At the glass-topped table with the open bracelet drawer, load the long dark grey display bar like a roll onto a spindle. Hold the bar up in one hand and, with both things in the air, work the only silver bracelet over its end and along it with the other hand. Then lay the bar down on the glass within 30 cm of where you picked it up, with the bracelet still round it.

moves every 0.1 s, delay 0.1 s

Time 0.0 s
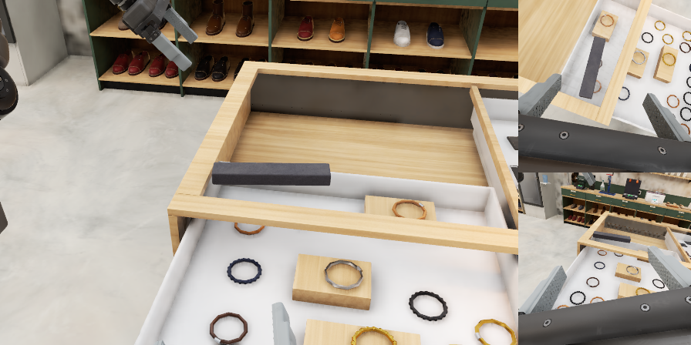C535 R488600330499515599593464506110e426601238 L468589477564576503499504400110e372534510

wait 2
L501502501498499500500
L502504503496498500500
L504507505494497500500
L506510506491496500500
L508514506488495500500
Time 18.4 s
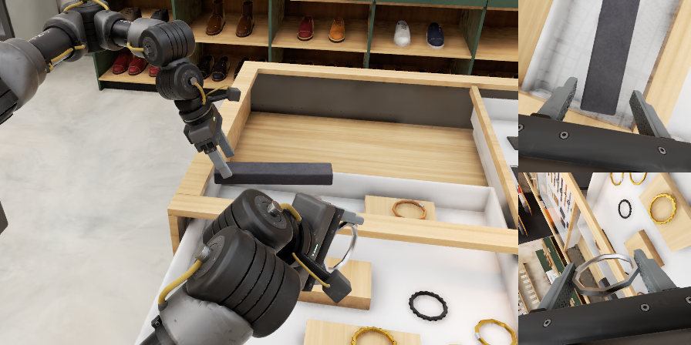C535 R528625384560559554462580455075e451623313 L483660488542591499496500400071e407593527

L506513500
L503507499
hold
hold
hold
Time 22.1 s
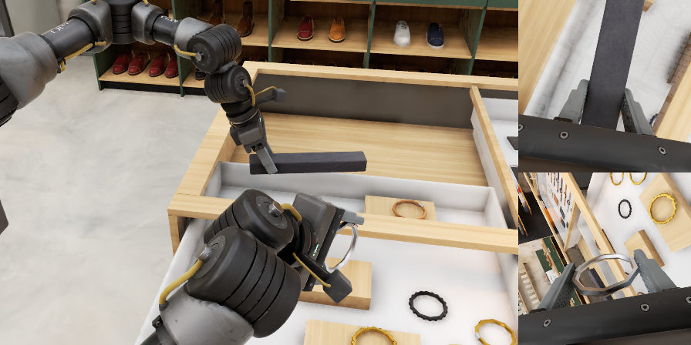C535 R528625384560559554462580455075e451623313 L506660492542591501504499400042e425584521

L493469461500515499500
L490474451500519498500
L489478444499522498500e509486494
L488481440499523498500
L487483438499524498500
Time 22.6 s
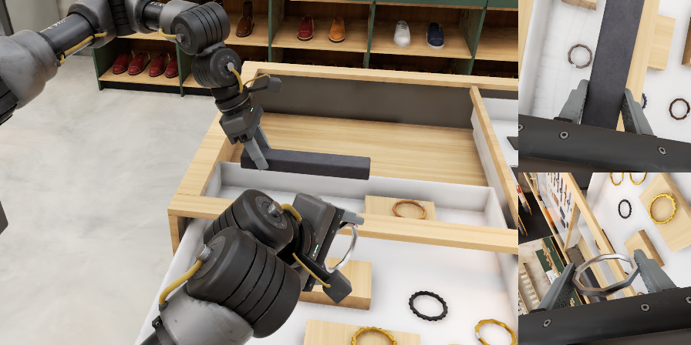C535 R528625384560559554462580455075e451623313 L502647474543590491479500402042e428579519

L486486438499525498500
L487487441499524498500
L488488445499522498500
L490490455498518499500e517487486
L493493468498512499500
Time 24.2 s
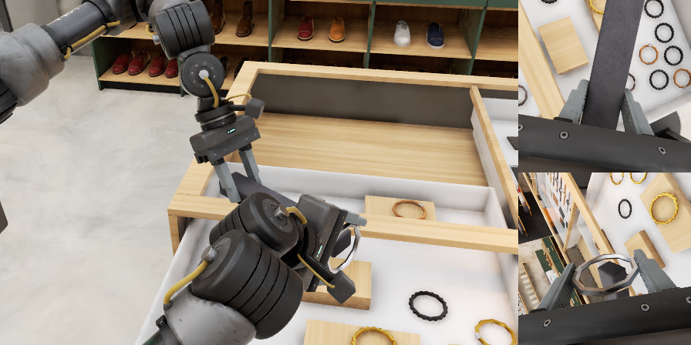C535 R530627386560559554461580455075e451623314 L493637431534588466428500430042e442569509

R511516516
R505512515
R499507513
R494504512
R490501511
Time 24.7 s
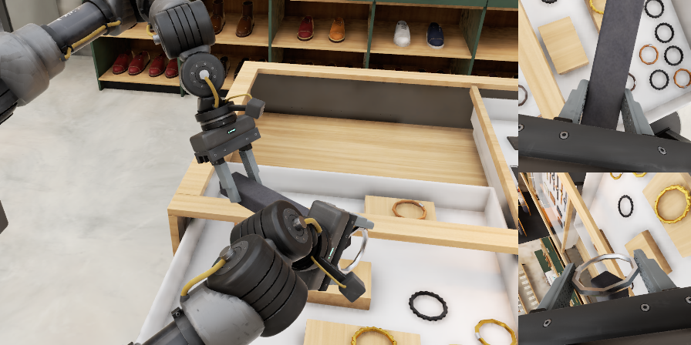C535 R534635393560559554461581455075e450624318 L493637432533588466428500430042e442569509

R487500513
R485501515
R482502519
R479502521
R476502523
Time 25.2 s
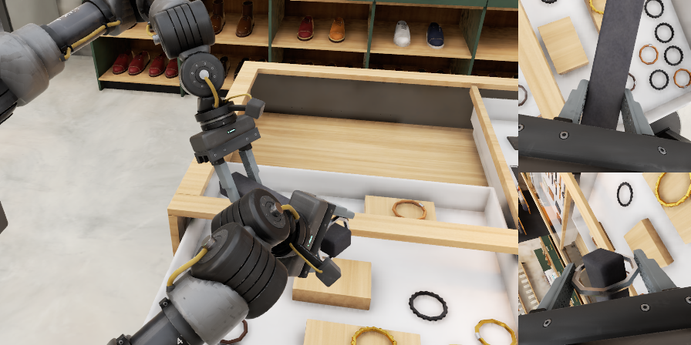C535 R528636400560559554462581455075e448627322 L493637431533588466428500430042e442569509

R477502523e496505508
R479503521e498502507
R483502517
R488502511
R493502506
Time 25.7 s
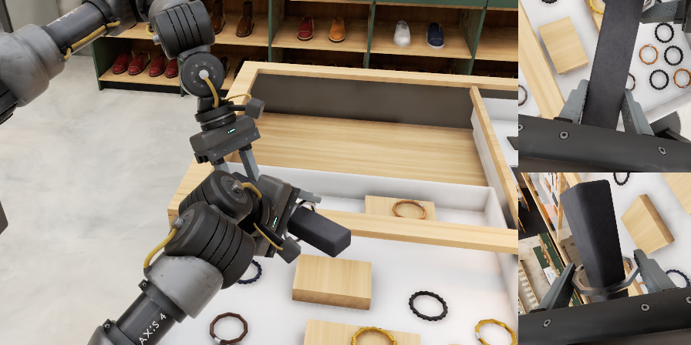C535 R516637413560559554462581455075e446630327 L493637432534588466428500430042e442569509

R497501503
hold
hold
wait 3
R500499498
hold
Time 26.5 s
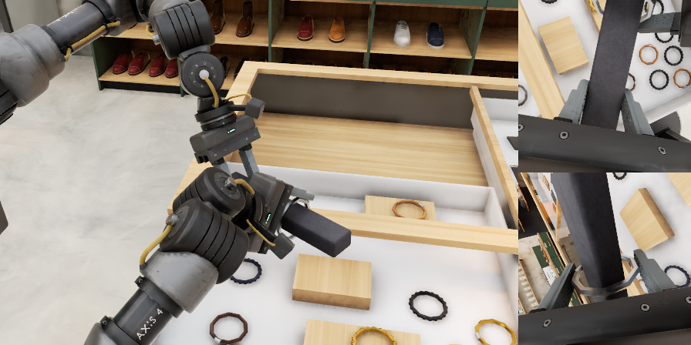C535 R515638415560559554462581455075e445631328 L493637431534588466428500430042e442569509

hold
hold
R499500499500500500523
hold
hold
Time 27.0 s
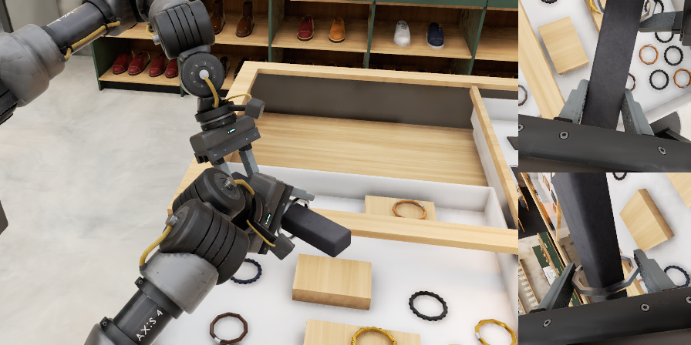C535 R514638414560559554462581455083e445631328 L493637432534588466428500430042e442569509

R500500500
hold
hold
R498498498
R495495496e501499496
R490490491e504496491
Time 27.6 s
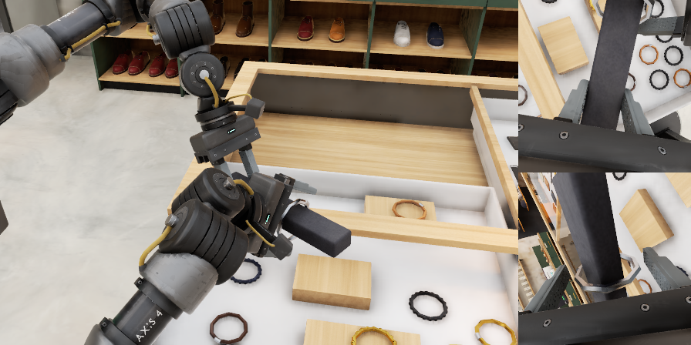C535 R514637414560559554462581455098e445631327 L493637432533588466428500430042e442569509

R484484485e507492487
R478478480e510486482 L501500501499499499500
R475475477e513478480 L503500506499497499500
R473473475e516469476 L506501514499494499500
R472472474500500501500e518458470 L511503522500491499500
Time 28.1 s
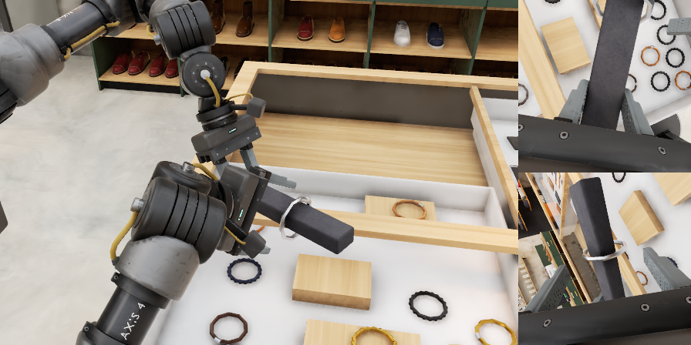C535 R505628406561558554462581456098e449625320 L494637432534588466430500429042e441570510

R475476478e517453466 L515504529500487499500
R482484483e511459474 L517505535499484499500
R490491489e506474483 L517505540499482499500
R495496496e502487494 L514506542500481499500
L510506540500481498500
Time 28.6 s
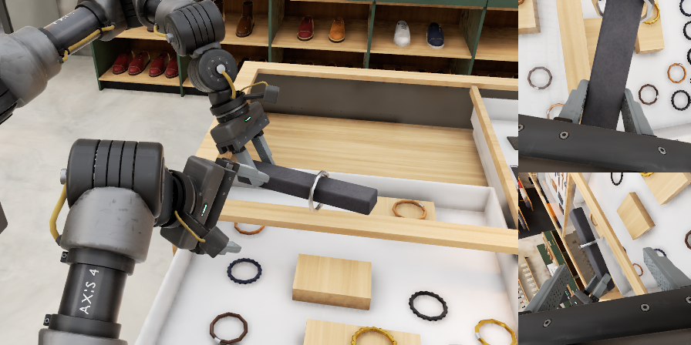C535 R494618396561558554462581456098e455607306 L502640451543587477453500412042e436574514

L506506539500482498500
L502506538500482499500
L501506539500482499500
L501508538499482498500
L501512537499483498500
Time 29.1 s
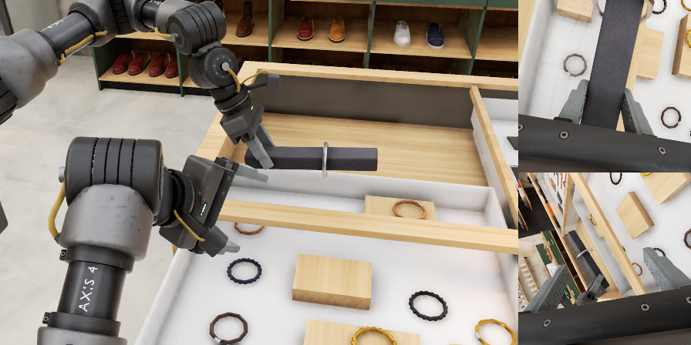C535 R494618396560558554461581456098e456606306 L505644472550586492485500401042e428579519

L502516535500484499500
L503520532500486499500
L504524527500489499500
L503525521500492499500
L502522513500495499500
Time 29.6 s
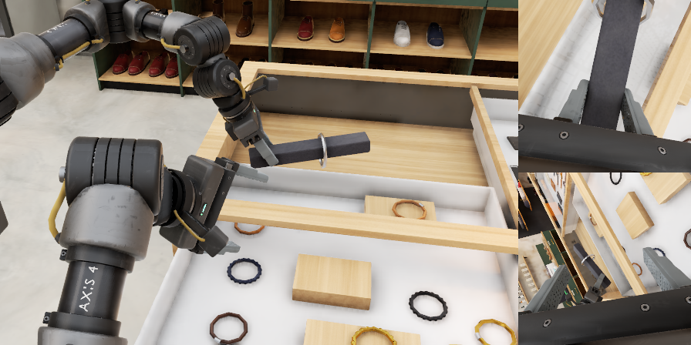C535 R494618396560558554461581456098e456606306 L506653488551586504509499400042e423585522

L501518506500497499500
L500515502e504499499
L500510499e503497499
L500506499e502499500
L499504500e502502501
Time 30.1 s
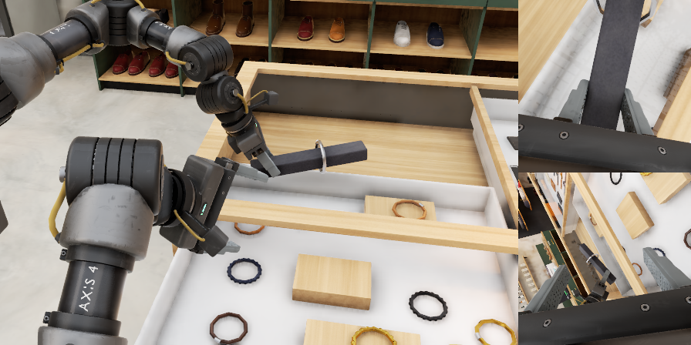C535 R494618396560558554461581456098e456606306 L507663491551586506514499401042e424586522

L499502500e501502501
Le501502500
hold
hold
L500499500
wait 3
L500500500500500500533
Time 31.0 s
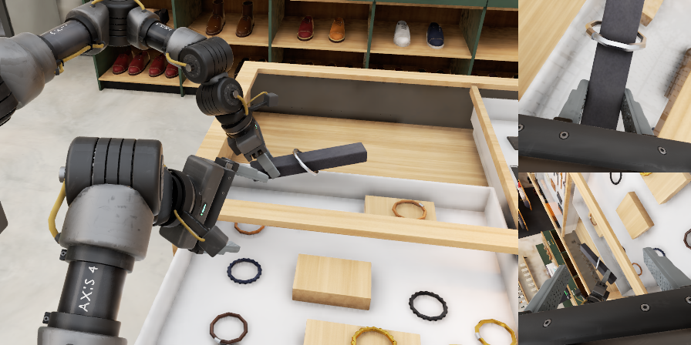C535 R494618396560558554461581456098e456606306 L507664491551586506514499401042e424586522

hold
hold
hold
hold
hold
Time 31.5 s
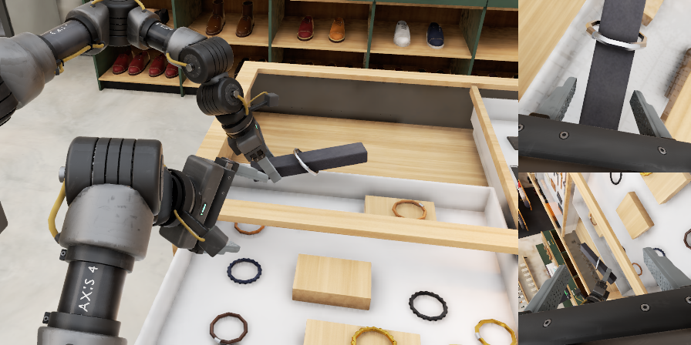C535 R494618396560558554461581456098e456606306 L507664491551586506514499401075e424586522

L499499499
L497496499501500500500
L494491499
L490483498
L486475498
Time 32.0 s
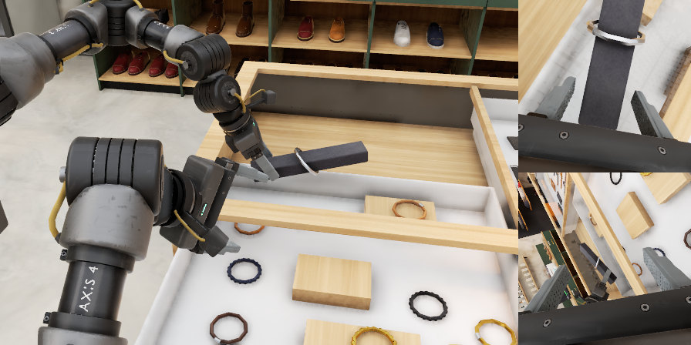C535 R494618396560558554461581456098e456606306 L505661491551586507514500401075e423586522

L483467497
L481463497
L481462497
L483466498
L488474498
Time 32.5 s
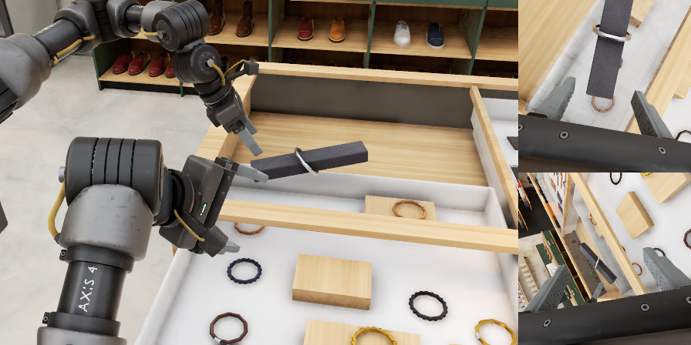C535 R494618396560558554461581456098e456606306 L496644490552585507514500401075e416586525

L493485499
L497494499
hold
hold
hold
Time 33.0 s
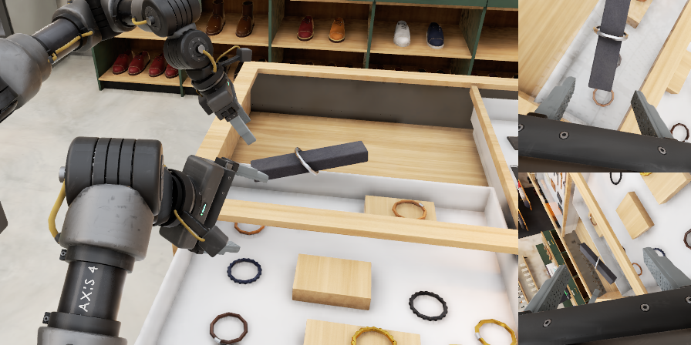C535 R494618396560558554461581456098e456606306 L494638489551586507514500401075e415585525

hold
hold
hold
hold
hold
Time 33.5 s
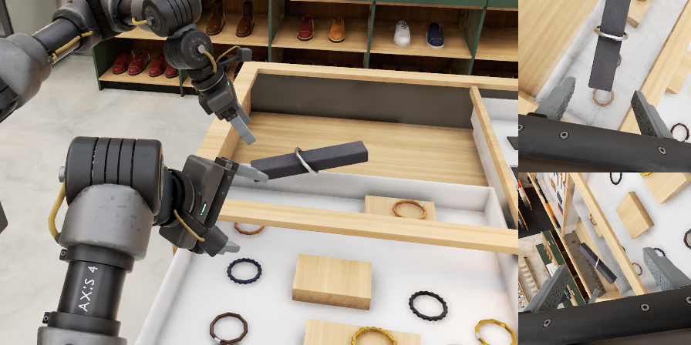C535 R494618396560558554461581456098e456606306 L494638489551586507514500401075e415585525

hold
hold
hold
hold
hold
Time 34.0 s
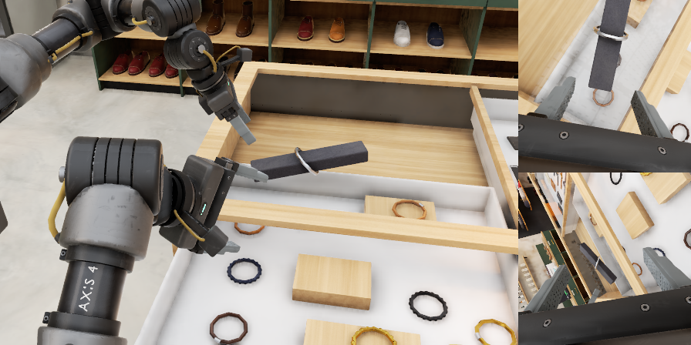C535 R494618396560558554461581456098e456606306 L494638489551586507514500401075e415585525

done
